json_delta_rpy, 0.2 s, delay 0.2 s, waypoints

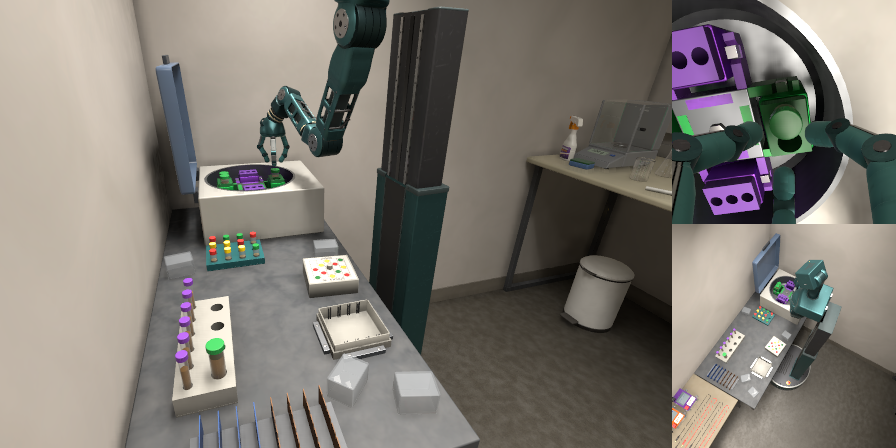R 194 -444 239, 0 -2 -100, -71 70 -1, 40, tips 0 -28 152, 24 14 152, -24 14 152. Base. Camera 526 893 610, -37 -83 -42, -92 40 3

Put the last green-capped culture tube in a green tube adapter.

{"arm": {"position": {"x": 30.6, "y": 71.4, "z": 23.4}, "rotation": {"roll": 0.4, "pitch": 0.1, "yaw": 9.3}, "thumb": {"thumb_x": 0.0, "thumb_y": -0.1, "thumb_z": 0.0}, "index": {"index_x": -0.1, "index_y": -0.2, "index_z": -0.1}, "middle": {"middle_x": 0.7, "middle_y": -0.3, "middle_z": 0.0}}}
